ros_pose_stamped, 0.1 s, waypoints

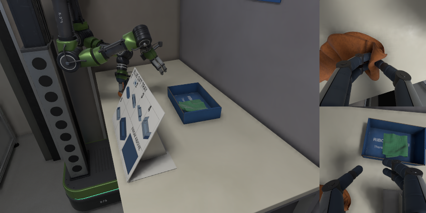R 462 -224 201, 50 0 -87, 16 -98 8, 42, tips 0 -30 145, 12 29 147, -12 29 146. L 273 -105 40, 4 6 -100, -59 -81 -8, 3, tips 0 11 146, 12 -9 147, -12 -10 147. Base. Camera 156 -1223 625, 24 81 -53, 95 -30 -4
right_pose: {position: {x: 0.4622, y: -0.2245, z: 0.2010}, orientation: {x: 0.962, y: 0.087, z: 0.256, w: 0.021}}
right_gripper: {position: 0.0422}
right_thumb: {thumb_x: 0.0000, thumb_y: -0.0305, thumb_z: 0.1453}
right_index: {index_x: 0.0115, index_y: 0.0287, index_z: 0.1466}
right_middle: {middle_x: -0.0115, middle_y: 0.0290, middle_z: 0.1465}
left_pose: {position: {x: 0.2727, y: -0.1055, z: 0.0399}, orientation: {x: -0.950, y: 0.309, z: -0.010, w: 0.037}}
left_gripper: {position: 0.0034}
left_thumb: {thumb_x: 0.0000, thumb_y: 0.0109, thumb_z: 0.1462}
left_index: {index_x: 0.0115, index_y: -0.0095, index_z: 0.1472}
left_middle: {middle_x: -0.0115, middle_y: -0.0097, middle_z: 0.1469}
base: {forward: 0.0000, left: 0.0000, turn_left: 0.000}

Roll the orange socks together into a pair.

right_pose: {position: {x: 0.4626, y: -0.2245, z: 0.2017}, orientation: {x: 0.963, y: 0.089, z: 0.252, w: 0.020}}
right_gripper: {position: 0.0429}
right_thumb: {thumb_x: 0.0000, thumb_y: -0.0307, thumb_z: 0.1456}
right_index: {index_x: 0.0115, index_y: 0.0288, index_z: 0.1467}
right_middle: {middle_x: -0.0115, middle_y: 0.0298, middle_z: 0.1469}
left_pose: {position: {x: 0.2794, y: -0.0955, z: 0.0461}, orientation: {x: -0.955, y: 0.286, z: 0.026, w: -0.080}}
left_gripper: {position: 0.0000}
left_thumb: {thumb_x: 0.0000, thumb_y: -0.0050, thumb_z: 0.1388}
left_index: {index_x: 0.0115, index_y: 0.0035, index_z: 0.1417}
left_middle: {middle_x: -0.0115, middle_y: 0.0016, middle_z: 0.1420}
base: {forward: 0.0006, left: -0.0005, turn_left: 0.000}
